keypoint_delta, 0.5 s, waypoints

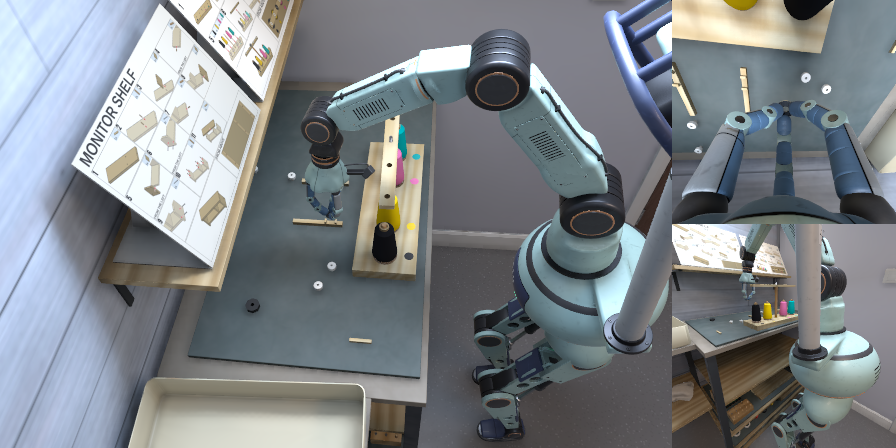R -93 1021 834, -3 100 -8, -53 -9 -84, 8, tips 0 -10 148, 13 8 148, -9 5 148. Base. Camera 2053, -6 79 61, 100 8 0

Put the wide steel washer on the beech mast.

R591398592503499501513502513t500512494i487491492m515492491 B500500500
